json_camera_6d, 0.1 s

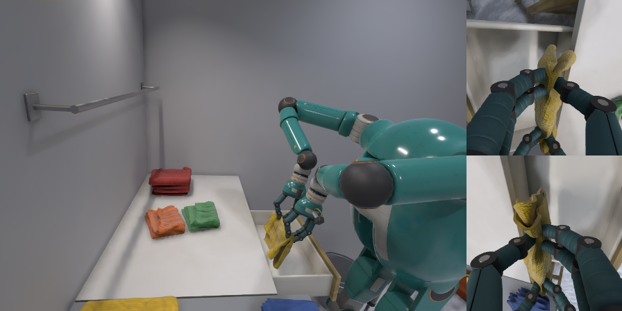R 193 236 981, -35 93 11, 93 32 20, 4, tips 0 -18 145, 12 3 146, -12 2 147. L 204 270 867, -38 88 29, -92 -32 -22, 4, tips 0 18 146, 12 -3 148, -12 -2 146. Base. Camera 1356, 6 -96 -29
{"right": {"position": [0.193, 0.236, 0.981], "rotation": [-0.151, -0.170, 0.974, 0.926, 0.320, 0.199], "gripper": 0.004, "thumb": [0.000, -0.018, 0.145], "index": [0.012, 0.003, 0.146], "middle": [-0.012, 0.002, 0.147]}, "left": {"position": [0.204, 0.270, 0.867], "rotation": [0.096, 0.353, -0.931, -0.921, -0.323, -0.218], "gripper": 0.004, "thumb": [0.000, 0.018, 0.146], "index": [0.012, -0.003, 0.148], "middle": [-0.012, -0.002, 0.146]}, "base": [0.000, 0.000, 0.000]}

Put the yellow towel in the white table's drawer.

{"right": {"position": [0.188, 0.249, 0.985], "rotation": [-0.153, -0.171, 0.973, 0.918, 0.339, 0.204], "gripper": 0.000, "thumb": [0.000, 0.002, 0.136], "index": [0.012, -0.011, 0.138], "middle": [-0.012, -0.015, 0.137]}, "left": {"position": [0.199, 0.284, 0.871], "rotation": [0.095, 0.350, -0.932, -0.914, -0.340, -0.221], "gripper": 0.000, "thumb": [0.000, -0.005, 0.135], "index": [0.012, 0.016, 0.137], "middle": [-0.012, 0.012, 0.138]}, "base": [0.000, 0.000, 0.000]}
